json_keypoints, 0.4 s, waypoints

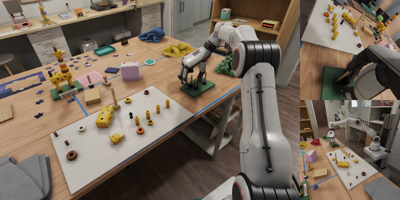R 634 -284 45, 0 4 -100, 38 93 4, 32, tips 22 38 176, 34 91 178, 9 91 178, -14 59 87, -31 57 79. Base. Camera 36 286 586, 69 -36 -63, -50 -86 -7
{"arm": {"points": [633.3, -288.8, 164.6, 623.9, -307.5, 43.6, 643.4, -259.6, 45.8], "thumb": [21.5, 38.0, 176.4], "index": [33.7, 91.0, 177.8], "middle": [8.8, 91.1, 177.6], "ring": [-13.9, 58.9, 86.7], "little": [-30.9, 56.8, 78.5]}, "base": [0.0, 0.0, 0.000]}

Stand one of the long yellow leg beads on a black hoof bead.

{"arm": {"points": [630.9, -279.8, 244.3, 622.1, -296.3, 123.4, 640.7, -252.6, 125.4], "thumb": [21.6, 41.6, 176.4], "index": [33.7, 91.3, 177.6], "middle": [8.8, 91.5, 177.4], "ring": [-13.8, 56.4, 93.2], "little": [-29.7, 55.2, 84.0]}, "base": [0.1, 0.0, 0.000]}
